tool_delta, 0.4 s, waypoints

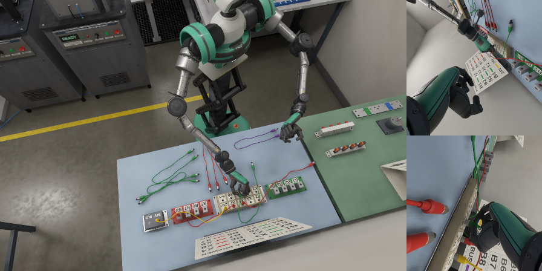R 150 1115 243, -10 47 -88, 99 -1 -11, 0, tips 17 38 106, 18 61 108, 6 45 63, -10 43 56, -22 42 51. L 406 940 459, 23 17 -96, 97 -1 23, 15, tips 17 -26 106, 18 -67 107, 6 -43 74, -10 -40 66, -21 -39 60. Base. Camera 2021, -3 88 47, 100 3 0

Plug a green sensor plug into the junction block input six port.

R499501499500500500504t500497500i499502500m500500500r500500500l500500501 L500500499500500500501i500499500m500500501r500500500l500500500 B500500500
